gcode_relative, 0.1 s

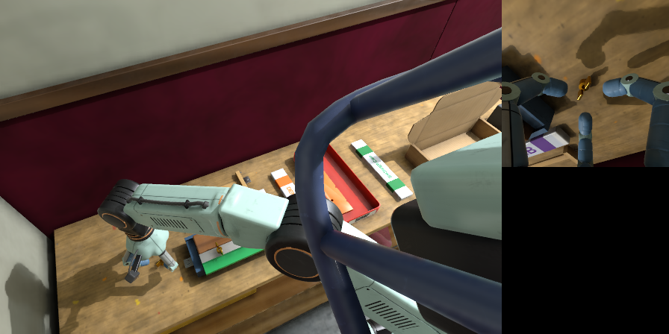R 389 515 30, 0 0 -100, 82 58 0, 46, tips 0 -31 132, 27 15 132, -27 16 132. Base. Camera 2 374 783, 61 -18 -77, -31 -95 -3

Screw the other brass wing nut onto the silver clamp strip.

G91 G1 X-1.3 Y0.7 Z-6.2 A0.0 B0.0 C0.0 S41.1
M100 (thumb) 0.0 2.8 0.1
M100 (index) -4.1 -2.3 0.2
M100 (middle) 4.2 -2.2 0.0
